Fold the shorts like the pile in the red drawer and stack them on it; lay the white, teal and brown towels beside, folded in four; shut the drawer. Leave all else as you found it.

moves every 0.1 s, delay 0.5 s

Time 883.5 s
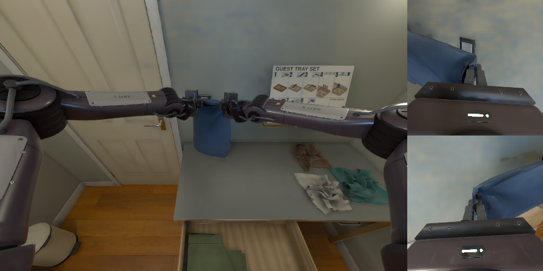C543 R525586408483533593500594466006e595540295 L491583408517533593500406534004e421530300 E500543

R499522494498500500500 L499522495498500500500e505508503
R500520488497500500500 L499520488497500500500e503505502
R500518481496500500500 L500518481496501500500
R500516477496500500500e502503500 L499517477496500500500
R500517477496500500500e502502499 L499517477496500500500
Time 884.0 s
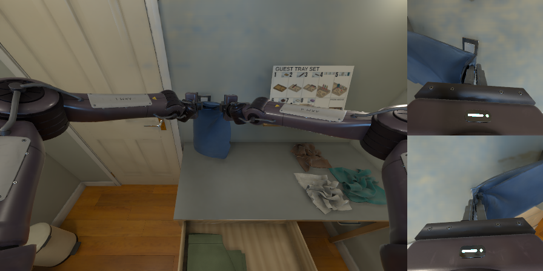C543 R525591408482535592500593464006e595542296 L491587407517535592500407536004e421532300 E500543

R500517479496499500500 L499518479496500500500
R500518480496500500500 L499519480496500500500
R500519480496500499500 L499519480495500500500
R500518480496500499500 L499519479495500500500e499505501
R500518479496500500500 L500518479496500500500e500505501
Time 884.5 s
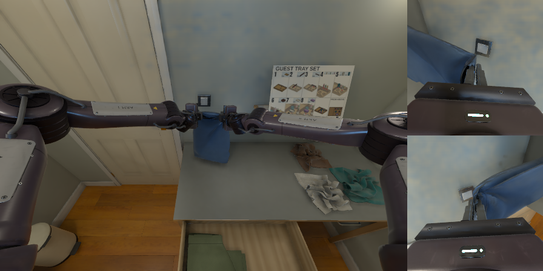C543 R525602400482541589500591458006e596544295 L491599400517541590500409542004e419534300 E500543

R500517478496500500500 L500517479496500500500e500506501
R500517479495500500500 L499518479496500500500e499507501
R499517479495500500500 L499518479496500500500e499507501
R499518479496500500500 L499519479496500500500e501507502
R500518479496500500500 L499519479495500500500
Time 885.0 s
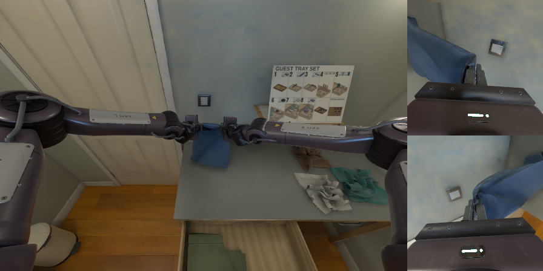C543 R525613390482548586501587451007e599547293 L491610389518549585500413550004e417537300 E500543

R500518479496500500500 L500518479495500500500
R500518479496500500500 L500517479496500500500
R499517479496500500500e499504501 L500518478496500500500
R500517479496500500500e499503501 L499518479496500500500
R499517479496500499500 L499518479496500500500e502507502
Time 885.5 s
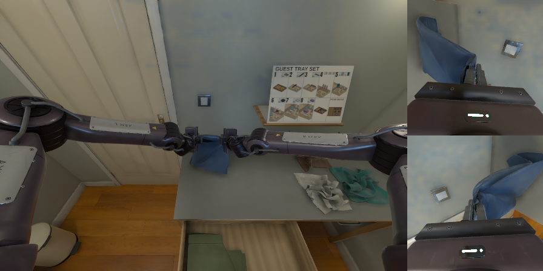C543 R525623379482556581500583444006e602550292 L491621379518555581500417556004e416540300 E500543

R500518479495500499500 L499518479496500500500
R500518479496500500500 L499518479496500500500
R500519478496500500500 L499520478495500500500
R500517479496500500500 L500518479495500500500
R500517479496500500500 L500518479496500500500
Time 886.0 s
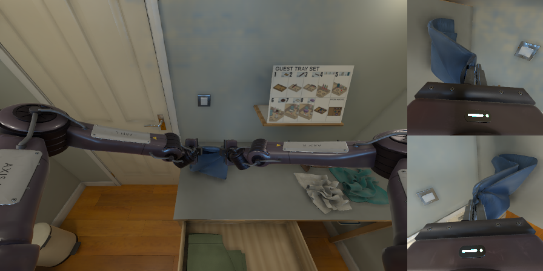C543 R525633368482562576500578437006e603552291 L491631367518562576500422563004e414544300 E500543

R500518480497500500500 L499517480497500500500e504506502
R500518481498500500500 L499518481
R500517481 L500518482
R500517481499500500500 L500519481499500500500
R500518481 L499518480e501516498
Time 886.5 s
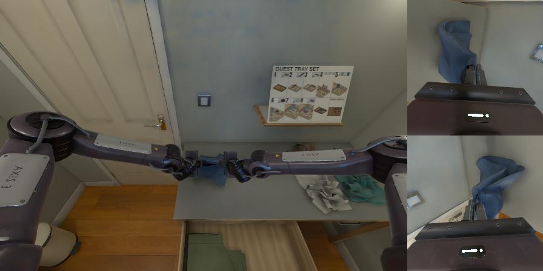C543 R525645357482568571501572431006e603556291 L491642356518568571500428570004e414549301 E500543

R499518481499500500500e500516497 L499518481499500500500e497519497
R499517481e502517495 L499518481499500500500
R500517481499500500500e501516495 L499518481499500500500
R501518481e501517494 L500518481499500500500e501516498
R501518481499500500500e501519493 L500519481499500500500e498520496
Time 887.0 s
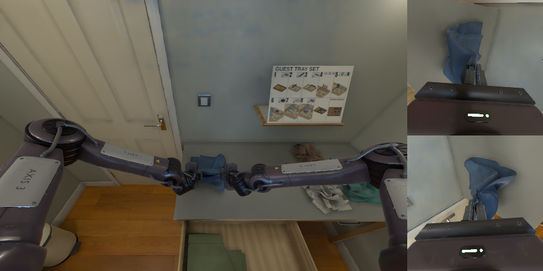C543 R525655346482571568500569428006e604561290 L491653346518571568500431572004e416554302 E500543

R500518481e501519492 L499519481499500500500
R499517481499500500500e500519492 L499518481499500500500
R500518481e499517493 L499518482499500500500e503515498
R500518481499500500500e497515495 L500519481499500500500e500518496
R499517481e497515495 L499518481499500500500e503515497
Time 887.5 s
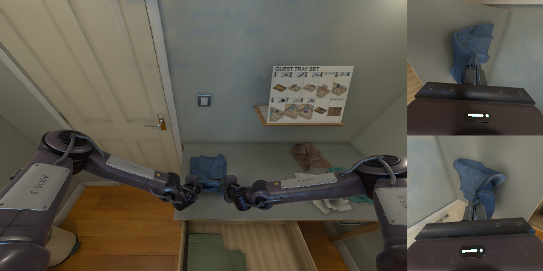C543 R525665336482572567500568426006e604569288 L491664336517572567500432573004e416563301 E500543

R499517481499500500500e498517492 L499518481499500500500
R500518481e498518490 L499519481499500500500e506514497
R501518482499500500500e498518489 L500518482499500500500e502517494
R500518481e498518489 L500518481499500500500e501518493
R500517481499500500500e498517489 L499518481499500500500e501518493
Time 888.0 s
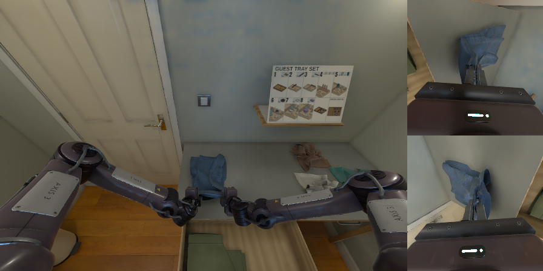C543 R525676326482574565500566425006e604578284 L491674326517574565500434575004e417571300 E500543

R499516484e496514493 L499518484e501518492
R499515487e494512496 L499517487e501517492
R499515487e494513494 L499516488e501516491
R500515488e496514490 L500516488e501516491
R500515487e495513491 L500516488e501516490
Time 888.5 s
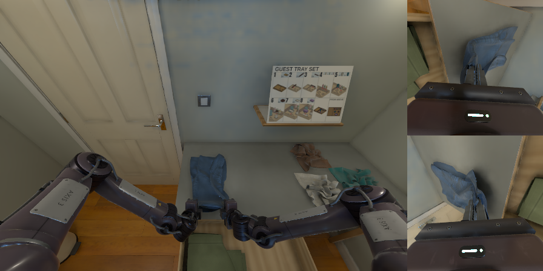C543 R525686317482575563500565424006e603588278 L491685316517575564500435576004e420580298 E500543

R500514487 L499516488e501516489
R500515487 L499516487e501517488
R500514488e495511493 L499515488e500516488
R500508492e498508493 L500508493
L500502497
